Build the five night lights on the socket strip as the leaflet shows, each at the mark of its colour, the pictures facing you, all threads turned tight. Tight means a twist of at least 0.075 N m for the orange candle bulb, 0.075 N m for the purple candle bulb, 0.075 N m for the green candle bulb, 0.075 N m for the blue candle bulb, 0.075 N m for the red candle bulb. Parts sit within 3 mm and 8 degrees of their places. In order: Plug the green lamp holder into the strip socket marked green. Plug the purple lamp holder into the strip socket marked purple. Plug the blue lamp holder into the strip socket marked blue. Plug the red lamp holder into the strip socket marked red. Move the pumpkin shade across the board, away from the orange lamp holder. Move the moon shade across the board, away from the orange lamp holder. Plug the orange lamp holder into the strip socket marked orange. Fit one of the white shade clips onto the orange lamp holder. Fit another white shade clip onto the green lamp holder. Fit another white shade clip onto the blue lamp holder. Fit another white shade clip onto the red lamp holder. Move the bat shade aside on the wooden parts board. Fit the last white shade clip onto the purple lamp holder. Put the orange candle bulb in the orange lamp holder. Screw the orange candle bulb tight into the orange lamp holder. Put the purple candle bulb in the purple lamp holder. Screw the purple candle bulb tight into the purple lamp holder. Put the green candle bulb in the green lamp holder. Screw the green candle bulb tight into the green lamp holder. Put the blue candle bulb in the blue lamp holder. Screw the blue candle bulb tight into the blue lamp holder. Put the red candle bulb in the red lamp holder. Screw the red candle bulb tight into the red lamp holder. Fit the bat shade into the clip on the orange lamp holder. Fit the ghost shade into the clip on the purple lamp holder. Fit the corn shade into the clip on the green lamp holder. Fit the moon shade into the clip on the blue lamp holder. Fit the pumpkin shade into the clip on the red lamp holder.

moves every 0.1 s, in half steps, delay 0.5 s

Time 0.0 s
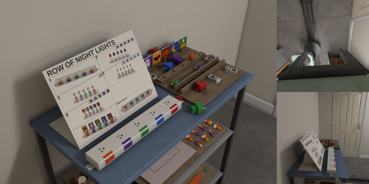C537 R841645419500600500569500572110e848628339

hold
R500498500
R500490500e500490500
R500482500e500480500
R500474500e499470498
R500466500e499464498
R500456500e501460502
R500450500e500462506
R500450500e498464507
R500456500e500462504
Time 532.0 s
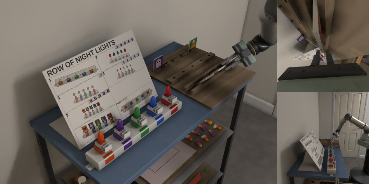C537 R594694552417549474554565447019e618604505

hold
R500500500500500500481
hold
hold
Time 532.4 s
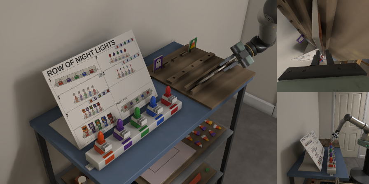C537 R592695552417549474554565447019e617605505

hold
hold
hold
hold
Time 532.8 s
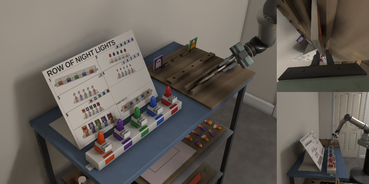C537 R592696552417549474554565447017e617606505

hold
R502492499
R503484497e498490490
R501470491e502480482
R496456484e507466474
R489444472497498497500e509454458
R475438458492498495500e511448444
R455440445491498493500e509446430
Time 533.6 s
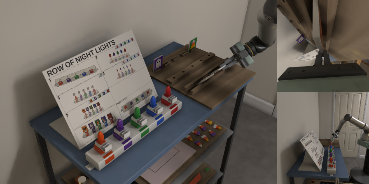C537 R592695552417549474554565447005e617605505

R440446433488500492500e508448422
R431454426488500492500e507456420
R425462424491498493500e509462424
R424468420491498493500e509470428
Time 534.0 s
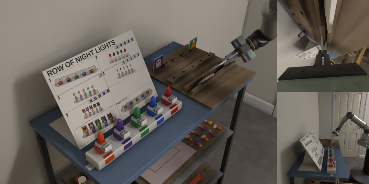C537 R591685547418550473556563446005e618598499

R422472421490500491500
R420476422490500491500
R419478420491498493500
R419482420491500493500e502494445
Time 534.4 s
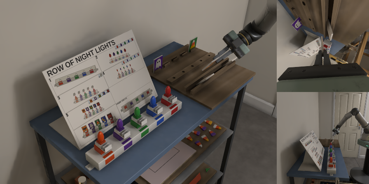C537 R579674534421552469559556442005e620587482

R419484420491500493500e497500448
R419486420493500492500e495502455
R420488422493500492500e495506459
R419490418491500493500e490512463
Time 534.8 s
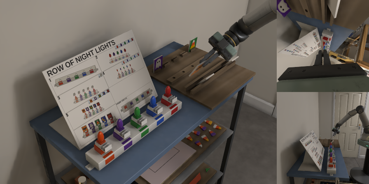C537 R559667515425555464564546438005e623581467

R417494419491500493500e484516465
R418496420493500492500e481520467
R419498420493500492500e480526469
R419498420493500492500e476530471
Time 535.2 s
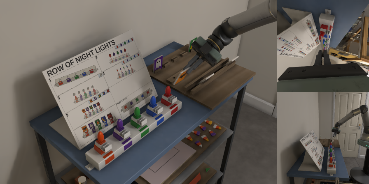C537 R541664497429558460567538436005e622581456

R419500420493500492500e473534474
R418504420493500492500e468540478
R418506420491500493500e465548481
R419510420491500493500
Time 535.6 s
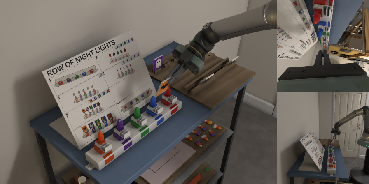C537 R523663478433560456569529434005e619584448

R420514422492500490500
R419518424491502488500
R422524427489502489500
R434530435490500491500e458584508
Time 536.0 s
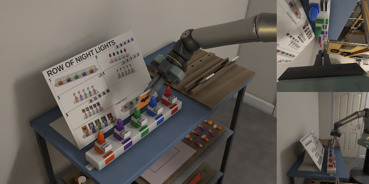C537 R505663460437561452571520432005e613592442

R446530450493500492500
R463526465495500493500
R478520481497500497500
R490510495
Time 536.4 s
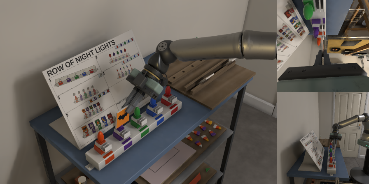C537 R487667442442563448572509431005e604606441

hold
R501500502
hold
hold
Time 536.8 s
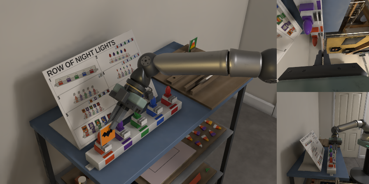C537 R477672432447564445572502431005e596623443

hold
R500502500
R500504500499502498500
R502508499
R503510501
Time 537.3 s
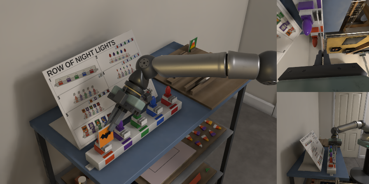C537 R476674431446564445572501431005e595625444

R502510499
R500510500499500498500
R500512500
R501512502
R500510500497500499500
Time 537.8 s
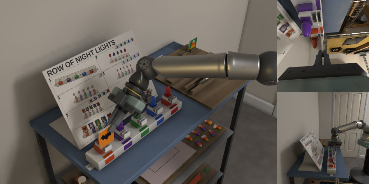C537 R476675431447564445572500430005e595625444

R496508501497500497500
R495508504493500494500
R496504506493500492500
R496502506493500494500
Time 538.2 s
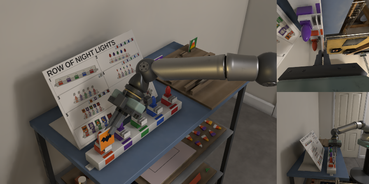C537 R476678431447565445572499430005e595626444

R495500504494500496500
R497502503497502497500
hold
hold
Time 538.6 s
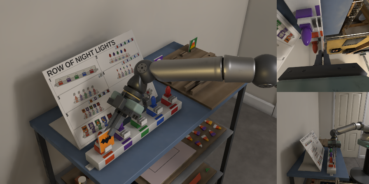C537 R476680432449564443572494430005e594629447

R499502503502500499510
R499502503502500499509
hold
hold
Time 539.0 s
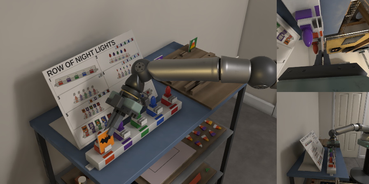C537 R475680432451564440571490431005e592634451

hold
hold
R501498497501500502500
R503498497504500505500
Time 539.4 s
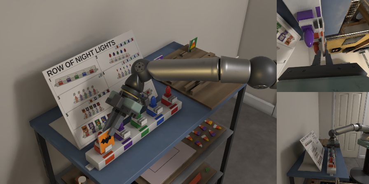C537 R475680433451564441571490431014e592634451

R505500496507500506500
R503500497507500506500
R503500497507500506500
R503498497507500506500
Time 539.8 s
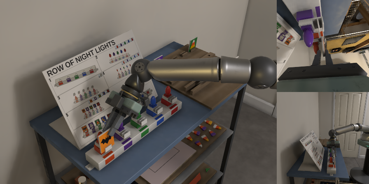C537 R475680433451564441571490431014e592634451

R507496495507500506500
R506492500507500506500
R510482503505500507500
R512470508504500505500
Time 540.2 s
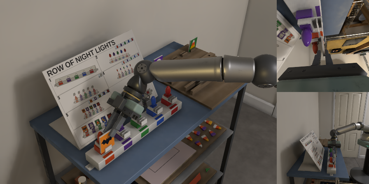C537 R476680432448564444572496430014e593630447

R516460519508498503500e515466488
R522456539515494505500e515464490
R529458557524490506506
R535466579535486508500
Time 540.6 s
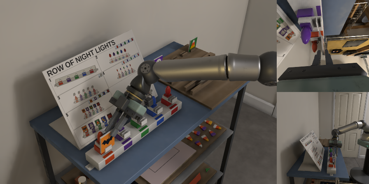C537 R477678431445565447572503430014e595625443

R539476594542480509507
R539488605545478510500
R539496616546476508506e511480511
R541500617545476506500e505486513
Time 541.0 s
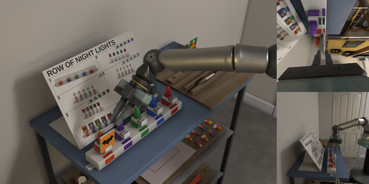C537 R481670438444567451574512433014e599617440

R540502615543478505506e503486518
R541502617541478501500e502490521
R539506618540476499505e499496526
R540510615540476499500e498498527
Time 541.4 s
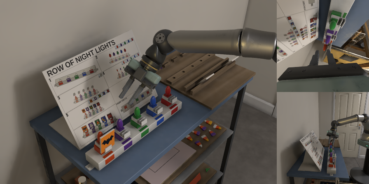C537 R489665456444575463579534450026e603607442

R540510615538476498505e498500529
R540510613537476496500e495504532
R539514618538476494506e493508533
R539516616538476492500e493510537
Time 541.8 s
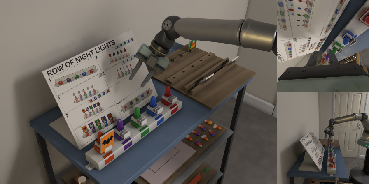C537 R499665486447583482585550483043e604604445

R539518616539474491506e493512537
R540520615539472489500e490518536
R539524611540472487506
R537530612541472484500
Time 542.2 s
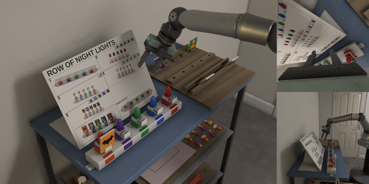C537 R508668511451587497586549514054e603604452

R534534605538472483504
R527538591534474483500
R518536568528480485500e488536520
R512528542520486490500e490528508
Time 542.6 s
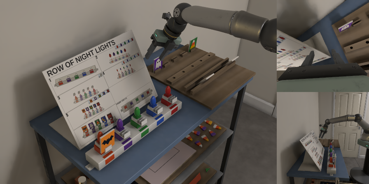C537 R516672537456589514583534544066e601607461

R507518523513492495500
R502506512
R499502503502500499500
hold
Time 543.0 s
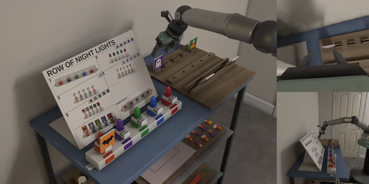C537 R523680559463588530574508567070e599613470

hold
hold
R498508501
R496516501501498502500
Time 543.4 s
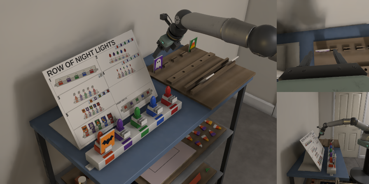C537 R524683564465587535570500571070e598617471

R493526505
R491530505501500504500
R491532505
R496528506503498501500
R497518503
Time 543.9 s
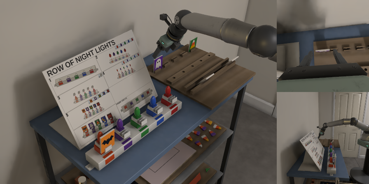C537 R524684563465587535571500571070e598618471

R498510501
R498504501
hold
hold
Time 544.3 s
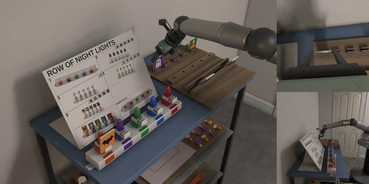C537 R522690564463586536570501571070e597621472

R500498500500500500480
hold
R500500500
hold
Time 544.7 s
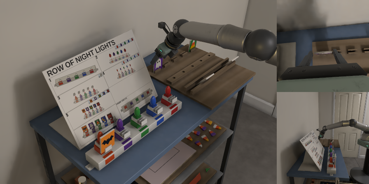C537 R522693565463585536569500572070e596622473

R500500500500500500492
hold
hold
hold
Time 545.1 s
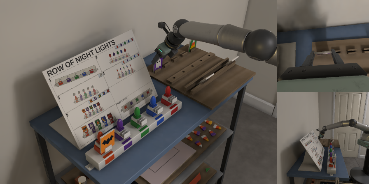C537 R522693565463585536569500572057e596622473

R500492500
R500480500
R499458498
R498438494e507478491
R497418486e508472486
R493404477e512464482
R489404459e513462473
R484410442e511466461
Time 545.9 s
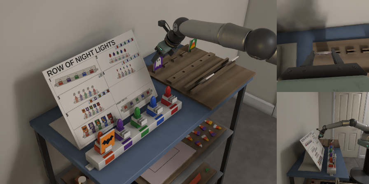C537 R522690565463585536569500572057e597621473

R479424424
R476438411499500498500
R472450401
R470462396e506490438
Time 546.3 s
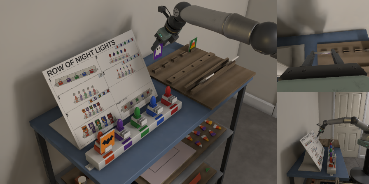C537 R521674562462585536569500572057e599615470

R471472391e504498434
R470478389e506498438
R470484389e505502442
R468488390497500499500e506508450
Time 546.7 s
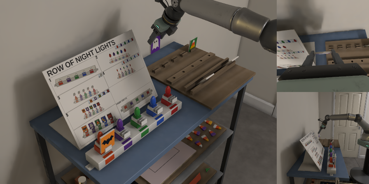C537 R516655543463586536569500572057e601608460

R467496388e503514454
R469496388e503516454
R468502386e502518456
R469506388e500522461
